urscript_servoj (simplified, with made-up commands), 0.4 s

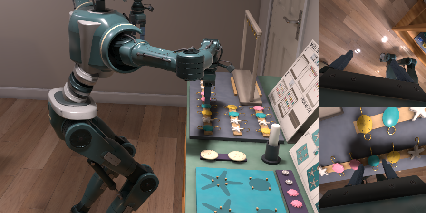R joints 106 74 -107 125 92 -84 -101, 362 -299 63, 2 2 -100, -47 -88 -2, 53. L joints -4 108 5 111 107 -84 22, 362 431 130, 0 0 -100, 0 -100 0, 110. Torso joints 276. Base. Camera -469 -1621 722, 39 82 -41, 91 -42 2
right: servoj([1.8424, 1.2877, -1.8723, 2.1832, 1.6077, -1.4702, -1.7669])
right: rq_move(133)
left: servoj([-0.0748, 1.8795, 0.0801, 1.9411, 1.8590, -1.4617, 0.3801])
left: rq_move(0)
set_torso([0.276])
set_base([0.000, 0.000, 0.0000])

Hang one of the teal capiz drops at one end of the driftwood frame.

right: servoj([1.7941, 1.2922, -1.8938, 2.1852, 1.5555, -1.4223, -1.7602])
set_base([0.000, 0.000, -0.0001])
